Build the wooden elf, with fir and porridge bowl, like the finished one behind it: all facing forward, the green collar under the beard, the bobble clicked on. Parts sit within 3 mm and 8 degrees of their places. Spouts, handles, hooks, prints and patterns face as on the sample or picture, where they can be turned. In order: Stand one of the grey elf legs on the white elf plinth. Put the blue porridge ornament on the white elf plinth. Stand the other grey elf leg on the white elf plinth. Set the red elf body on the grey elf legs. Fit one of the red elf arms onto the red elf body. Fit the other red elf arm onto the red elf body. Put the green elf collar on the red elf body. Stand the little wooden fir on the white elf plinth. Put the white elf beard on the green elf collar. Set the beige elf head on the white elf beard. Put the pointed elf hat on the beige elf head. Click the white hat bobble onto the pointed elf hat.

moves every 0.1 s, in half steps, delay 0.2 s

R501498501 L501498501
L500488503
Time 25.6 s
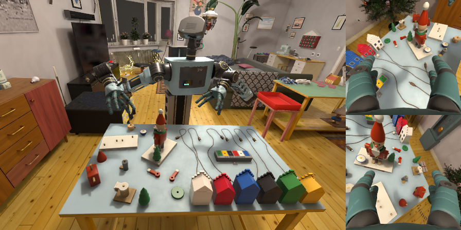C530 R445588408552567447467458415112t519434631i519566631m481566631r481434631e420598497 L552590430442561446438509578111t519566631i519434631m481434631r481566631e637599496

L500470503
L501448504
L503432503
R501498504 L503430503
L501440501
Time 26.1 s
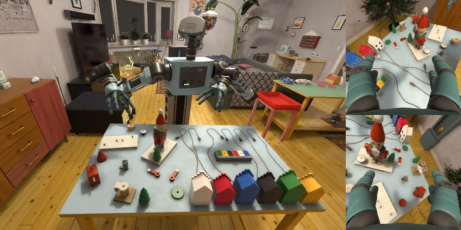C530 R445588408552567447467458415112t519434631i519566631m481566631r481434631e420598497 L552583430442561446438509578111t519566631i519434631m481434631r481566631e636595492

L500462503
L500480503
hold
hold
hold
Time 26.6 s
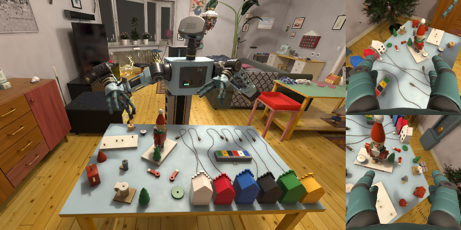C530 R445588408552567447467458415112t519434631i519566631m481566631r481434631e420598497 L551575430442561446438509578111t519566631i519434631m481434631r481566631e635591487

hold
hold
L503498503
L503498506
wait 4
B500500496
B500499486
B501498471
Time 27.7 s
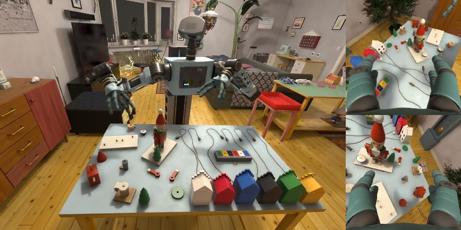C530 R445588408552567447467458415112t519434631i519566631m481566631r481434631e420598498 L552575430442561446438509578111t519566631i519434631m481434631r481566631e635591487

B501497457
R499500501 B501496445
B501496436
B501496429
B501495425
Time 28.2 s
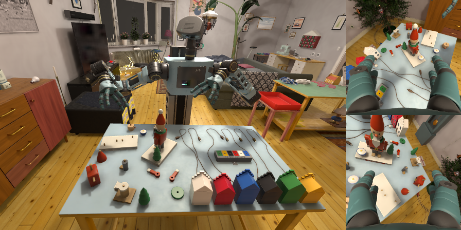C530 R428588420544567440456459421112t519434631i519566631m481566631r481434631e416598515 L537575427435561455449509586111t519566631i519434631m481434631r481566631e626591469

B501495424
B501495427
B501496432
B501496441
B501497451
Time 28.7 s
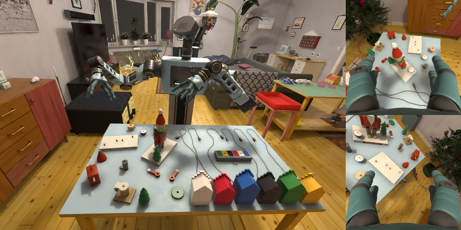C530 R399588453525567430434459437112t519434631i519566631m481566631r481434631e415598544 L505575428425561476477509597111t519566631i519434631m481434631r481566631e605591444

B501498464
B501499478
hold
hold
hold
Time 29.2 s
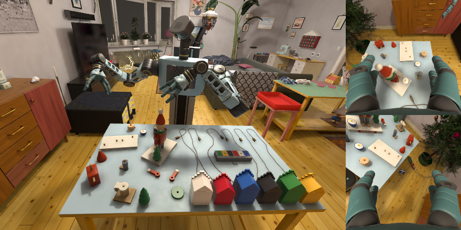C530 R391588467516567428427458445112t519434631i519566631m481566631r481434631e416598556 L493575430422561485488509599111t519566631i519434631m481434631r481566631e594591434

hold
hold
hold
Re500514486
Re501524475
R506500500t500506500i500494500m500494500r500506500e501530469 L506500500
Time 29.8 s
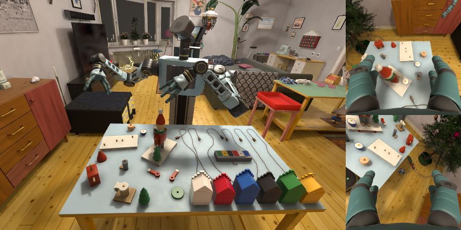C530 R391588467516567428428458445112t519434631i519566631m481566631r481434631e416599556 L493575430422561485488509599111t519566631i519434631m481434631r481566631e594591435

R520506498499496493500t500512500i500488500m500488500r500512500e505526476 L517500492499496499500
R538512494498490483500t500511500i500489500m500489500r500511500 L533500482500492497500
R567524486498478469500t500511500i500489500m500489500r500511500 L559498466499486493500
R590534481498466458500t500511500i500489500m500489500r500511500 L582500452499478490500
R604542475500452453500t500511500i500489500m500489500r500511500 L599500441499472487500
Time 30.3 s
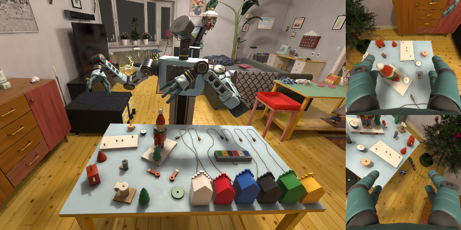C530 R395590466523565428427462443093t519446631i519555632m481555632r481445632e418604551 L496575428423562482485510598111t519566631i519434631m481434631r481566631e598590435

R608544474502444456500t500502500i500496500m500496500r500504500 L608500436497466486500
R608544474506434466500t500513499i500478499m500478499r500522499 L610500433499464484500
R607542476510430479500t500502500i500497500m500497500r500503500 L612500432500460483500
R605538474513426496500t500516498i500479497m500479497r500521497 L612500432502458482500e552476525
R604536475514428512500t500496500i500506499m500506499r500494499 L610500433503458480500
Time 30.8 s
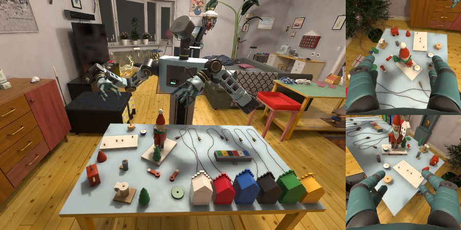C530 R417598461565554446446483418060t519461631i519537632m481537632r481463632e416606546 L517575415435568466465513593111t519566631i519434631m481434631r481566631e613585441

R601536475513432529500t500495500 L609502435503458480500
R600534477515440541500 L606502435505458482500
R595532478513450551500 L603500437505458482500
R591528482510460557500e432382421 L600498440506458483500
R581528486506470558500e455416413 L595500443507462485500
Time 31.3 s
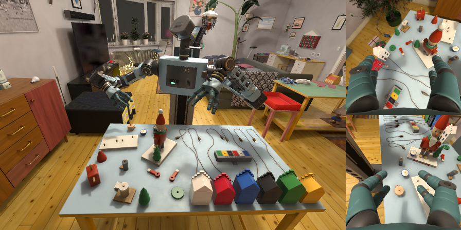C530 R439607456572568489494490401065t519459631i519540631m481540631r481460631e401592533 L540576400457577452441516579111t519566631i519434631m481434631r481566631e622580446

R571526490504480560500e485480401 L590500444507464485500
R571526487501488559500e513532380 L589500445507466485500
R580526485499492565500e532548356 L595500440509464486500
R588528482496498571500e548536336 L602500436509464486500
R595532481494502575500e564514320 L608500433509464489500
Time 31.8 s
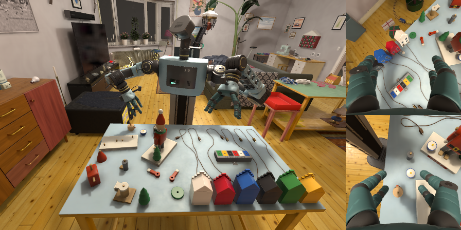C530 R455614453537593504515498401067t519458631i519541631m481541631r481459631e398587510 L561576388480583448424520562111t519566631i519434631m481434631r481566631e625576447

R594536482491508572500e579494325 L605502436509466489500
R580544485490510562500e581482353 L595502443507472490500
R560550490490510548500e567478394 L577500454506478492500
R533550496494506528500e535478441 L556498466503486494500
R513542502e512480475 L536498480500492497500
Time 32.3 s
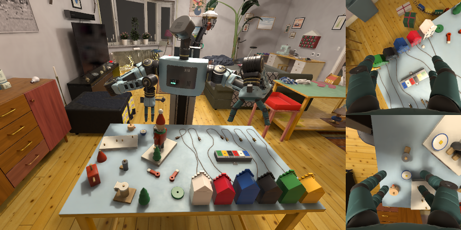C530 R473622449487599500512501401067t519458631i519541631m481541631r481459631e414587477 L583577374498588452413522544111t519566631i519434631m481434631r481566631e625573447

R500526503e497486494 L517498489
R497512503499500499500 L506496497499498499500
hold
hold
hold
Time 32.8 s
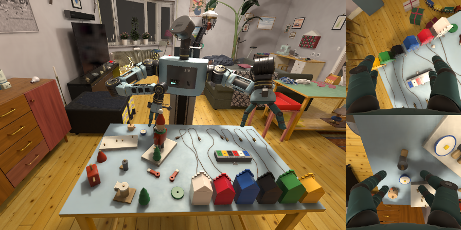C530 R476629449479598498510500400067t519458631i519541631m481541631r481459631e415585474 L589577370502588453411523539111t519566631i519434631m481434631r481566631e625572446

R500498503
hold
R498498504 L497498503
R498498504 L494498503
R498498504
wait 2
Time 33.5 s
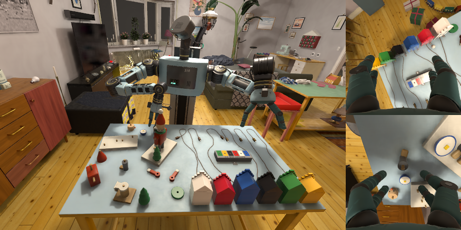C530 R476628449479598498510500400067t519458631i519541631m481541631r481459631e415585474 L589577370502588453411523539111t519566631i519434631m481434631r481566631e625572446

R500502503t500501500i500498500m500498500r500502500
R500514503t500505500i500494500m500494500r500506500e497494500
R499530501e494488500
R499548501t500505500i500495500m500495500r500505500e494486500
R496556501t500505500i500495500m500495500r500505500e494486500
R494552503t500505500i500495500m500495500r500505500e497496503
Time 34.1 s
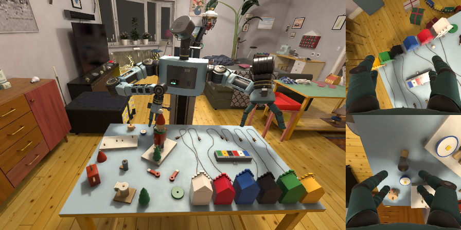C530 R476631449479598498510500400058t519463631i519537631m481537631r481463631e415583474 L589577370502588453411523539111t519566631i519434631m481434631r481566631e625572446

R496538501t500505500i500495500m500495500r500505500e496502504
R497522503t500505500i500495500m500495500r500505500
Rt500505500i500495500m500495500r500505500
Rt500505500i500495500m500495500r500505500
R500500503t500505500i500495500m500495500r500505500
